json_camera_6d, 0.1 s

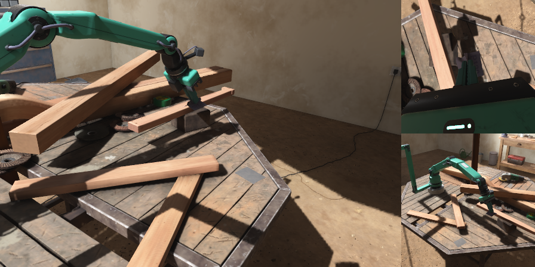R -22 -113 990, 35 60 72, 71 33 -62, 2. Camera 469, 5 -91 -42
{"arm": {"position": [-0.022, -0.113, 0.990], "rotation": [0.608, -0.728, 0.318, 0.714, 0.327, -0.619], "gripper": 0.002}}

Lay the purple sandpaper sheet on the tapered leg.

{"arm": {"position": [-0.055, -0.137, 1.046], "rotation": [0.547, -0.761, 0.349, 0.773, 0.299, -0.560], "gripper": 0.001}}
